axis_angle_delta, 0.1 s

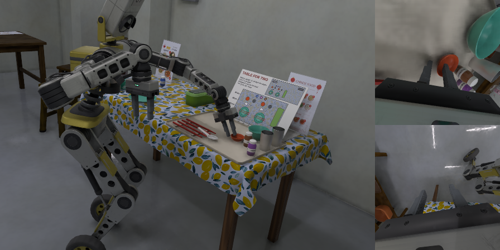R 270 -400 247, 8 -5 -100, -84 53 -9, 56. L 628 30 27, 41 -24 -88, 76 -44 47, 26. Base. Camera 467 -1417 646, -4 92 -38, 99 8 9

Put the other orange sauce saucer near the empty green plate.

right rotation: 0.61 -0.79 0.06 0.1
left position: 0.0 -0.1 0.0; gripper: 0.0
base: 0.0 0.0 0.0
